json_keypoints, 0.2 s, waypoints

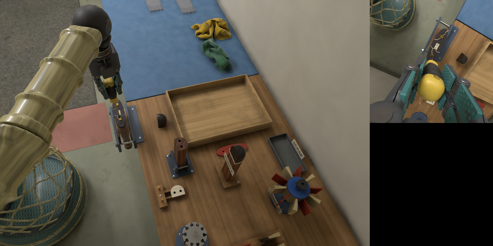R 622 22 314, 0 0 -100, 89 45 0, 31. Base. Camera 808 -522 983, 5 53 -85, 100 -2 5
{"arm": {"points": [622.0, 21.8, 433.9, 599.7, 10.3, 313.8, 645.1, 33.1, 314.0]}, "base": [0.0, 0.0, 0.000]}

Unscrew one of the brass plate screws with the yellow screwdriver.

{"arm": {"points": [622.1, 21.8, 433.5, 613.5, 16.9, 313.5, 631.7, 26.1, 313.5]}}
